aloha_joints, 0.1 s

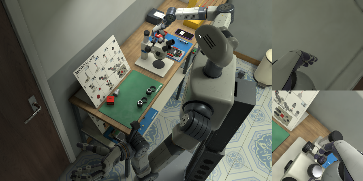R joints 87 104 -104 102 84 -52 12, 362 -579 1050, -26 7 -96, 94 -19 -27, 45, tips 14 19 124, 23 79 125, 7 79 125, -10 42 56, -22 42 51. L joints 25 20 35 142 -14 -63 82, 416 522 1480, 95 27 17, 31 -88 -35, 96, tips 15 12 123, 21 -106 124, 4 -106 125, -13 -107 122, -28 -104 102. Torso joints 860. Base. Camera 187 784 2241, 14 -59 -79, -96 -27 4
[0.438, 0.341, 0.605, 2.476, -0.253, -1.104, 1.427, 1.00, 0.015, 0.012, 0.123, 0.021, -0.106, 0.124, 0.004, -0.106, 0.125, -0.013, -0.107, 0.122, -0.028, -0.104, 0.102, 1.518, 1.820, -1.815, 1.788, 1.458, -0.911, 0.214, 0.47, 0.014, 0.019, 0.124, 0.023, 0.079, 0.125, 0.007, 0.079, 0.125, -0.010, 0.042, 0.056, -0.022, 0.042, 0.051, 0.860, 0.000, 0.000, 0.000]

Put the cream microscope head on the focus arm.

[0.439, 0.340, 0.603, 2.474, -0.256, -1.103, 1.427, 1.00, 0.015, 0.012, 0.123, 0.021, -0.106, 0.124, 0.004, -0.106, 0.125, -0.013, -0.107, 0.122, -0.028, -0.104, 0.102, 1.577, 1.799, -1.823, 1.797, 1.562, -0.968, 0.146, 0.69, 0.015, 0.006, 0.124, 0.023, 0.086, 0.126, 0.007, 0.085, 0.125, -0.010, 0.041, 0.061, -0.022, 0.040, 0.056, 0.860, 0.000, 0.000, 0.000]
